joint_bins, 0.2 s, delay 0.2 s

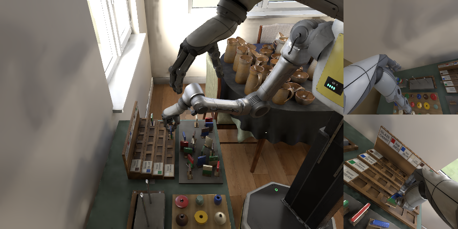R joints 8 13 8 103 -1 -76 20, 582 -443 100, 3 -1 -100, 92 -40 3, 0, tips 17 40 134, 19 59 135, 7 48 68, -11 46 60. L joints 114 31 -72 71 -100 87 -115, 648 -88 599, 0 0 -100, -100 0 0, 104, tips 9 10 133, 25 -112 135, 6 -113 135, -11 -113 131. Torso joints 865. Base. Camera 898 336 888, -30 -71 -64, -91 41 -3

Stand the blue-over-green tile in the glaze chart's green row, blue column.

138 131 119 114 126 131 140 0 128 128 128 128 128 128 128 128 128 128 128 128 128 128 128 128 128 128 128 255 128 128 128 128 128 128 128 128 128 128 128 128 128 128 128 128
